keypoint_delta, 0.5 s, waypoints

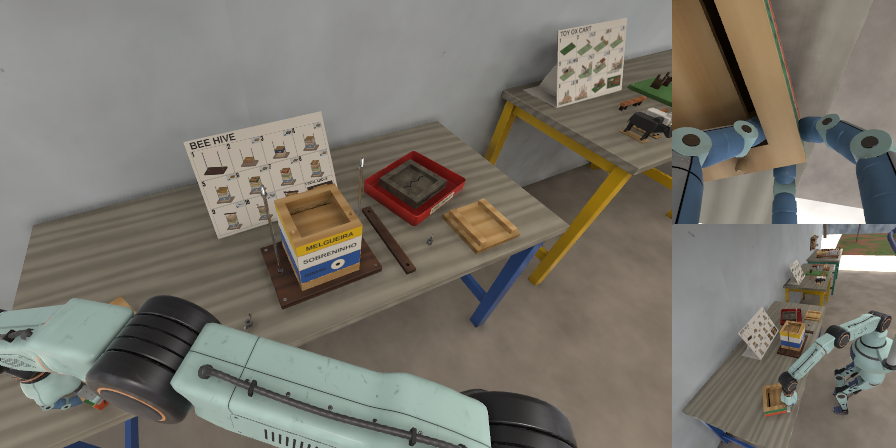R -505 720 196, -1 100 0, 14 0 -99, 22, tips 0 -20 146, 16 10 147, -16 10 146. Base. Camera 1521, 0 74 68, 100 0 0

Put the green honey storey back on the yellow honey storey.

R513465481497493521493502551t500522488i474485482m526484482 B501500500
